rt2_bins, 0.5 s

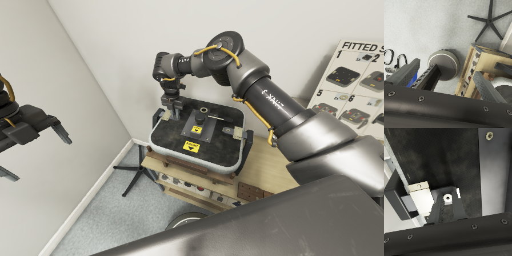R 636 -63 260, 0 -1 -100, -56 -83 1, 17. L 378 315 452, -11 12 -99, 81 -56 -16, 110. Base. Head -15 50. Camera 125 -20 753, 62 -17 -77, -26 -97 0

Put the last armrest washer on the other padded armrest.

0 128 128 125 128 128 128 182 128 128 128 128 128 128 0 128 128 128 128 128
